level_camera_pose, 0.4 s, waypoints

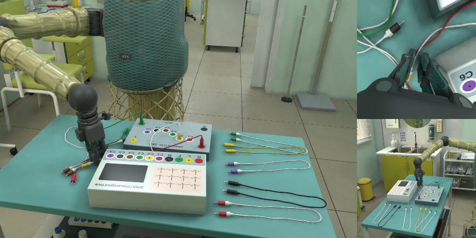R -265 638 888, 8 99 7, 64 0 -77, 17. Camera 664, 1 48 88, 100 -2 0
R434660472508599507564500423017

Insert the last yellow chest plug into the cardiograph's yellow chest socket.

R432660472509599507562500421021
